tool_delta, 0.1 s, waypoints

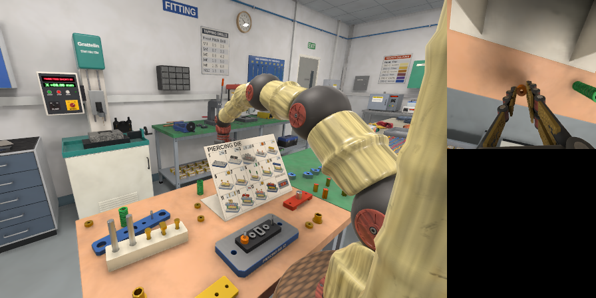R 1 430 999, 0 100 1, -57 1 -82, 23. Base. Camera 496, 0 29 96, 100 -1 0

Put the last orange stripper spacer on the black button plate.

R497515426499500486478 B501500500
